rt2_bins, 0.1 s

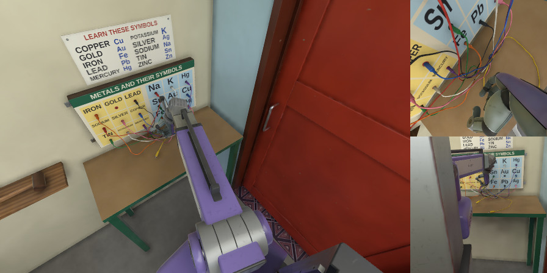R 645 -137 176, 36 80 -49, 16 -57 -81, 9, tips 17 28 104, 18 67 105, 6 36 87, -9 32 78, -18 32 70. Base. Camera 13 116 855, 48 -46 -74, -69 -72 0

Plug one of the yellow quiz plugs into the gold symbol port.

0 123 128 125 124 124 140 231 128 128 128 128 128 128 128 128 128 128 128 128 128 128 128 128 128 128
